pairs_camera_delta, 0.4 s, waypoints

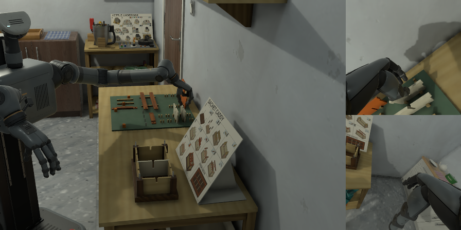R -399 145 1153, -2 91 40, 87 22 -44, 96, tips 17 -13 122, 29 106 123, 6 107 125, -18 107 121. L 61 -65 2054, -2 92 40, -99 5 -16, 16, tips 16 -30 124, 25 -63 125, 6 -63 125, -13 -40 67. Base. Camera 879, 2 -91 -40

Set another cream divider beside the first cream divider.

R: position x=+0 y=+0 z=+0 | L: position x=-1 y=+34 z=+15 rotation rx=+0.1 ry=+0.0 rz=-0.3 grip=+1 thumb thumb_x=+0 thumb_y=+0 thumb_z=+0 index index_x=+0 index_y=+0 index_z=+0 ring ring_x=+0 ring_y=+0 ring_z=+0 | base forward=+0 left=+0 turn_left=+0.0
